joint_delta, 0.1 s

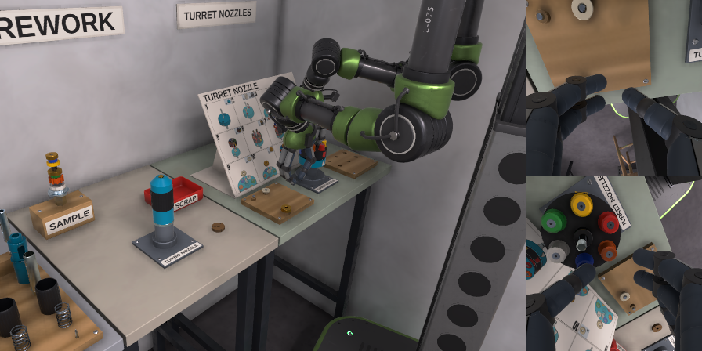R joints -28 -12 114 -27 -89 -116, 368 -100 153, -15 11 -98, -77 61 18, 36, tips 0 -27 146, 12 26 147, -12 26 147. L joints -22 -8 99 40 -94 85, 348 35 93, 0 0 -100, -48 -88 0, 15, tips 0 16 145, 12 -16 146, -12 -16 147. Torso joints 787. Base. Camera -11 961 602, 39 -80 -46, -88 -47 6

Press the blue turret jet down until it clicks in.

R502498482500519507501t500500500i500501500m500499500 L500501499500500500501t500500500i500500500m500501500 B500500500
